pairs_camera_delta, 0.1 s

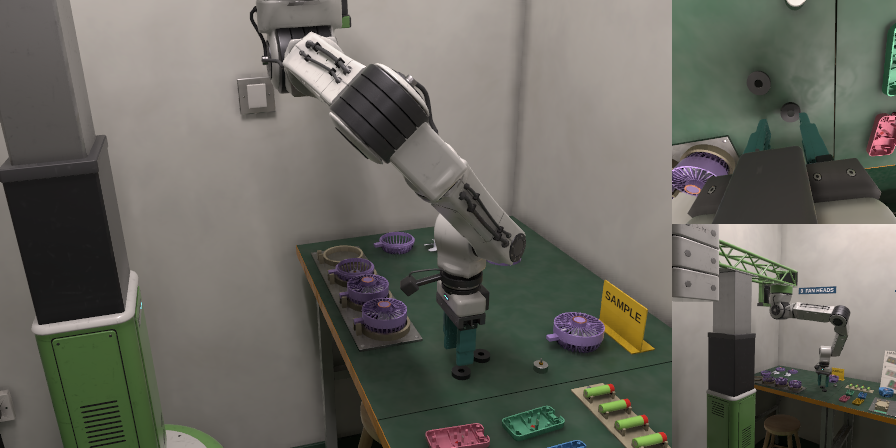R 213 218 1102, 4 93 38, 23 36 -90, 43. Base. Camera 672, -4 -93 -38

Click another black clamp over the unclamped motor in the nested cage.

position x=+4 y=+9 z=-7 rotation rx=-0.1 ry=+0.0 rz=-0.2 | base forward=+0 left=+0 turn_left=+0.0
